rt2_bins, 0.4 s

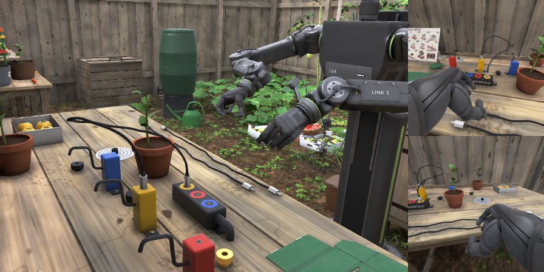R 607 -55 99, 39 53 -76, 86 -50 10, 14, tips 14 20 91, 14 58 92, 5 36 62, -8 33 55, -18 33 50. L 717 214 118, 40 -55 -73, -87 -49 -11, 14, tips 14 -21 91, 14 -58 92, 5 -36 63, -8 -34 55, -18 -33 50. Base. Camera 1261 815 391, -51 -80 -31, -84 54 2

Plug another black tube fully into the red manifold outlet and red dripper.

0 147 74 123 82 144 141 209 128 128 128 128 128 128 128 128 128 128 128 128 128 128 128 126 137 119 175 145 117 211 128 128 128 128 128 128 128 128 128 128 128 128 128 128 128 128 128 128
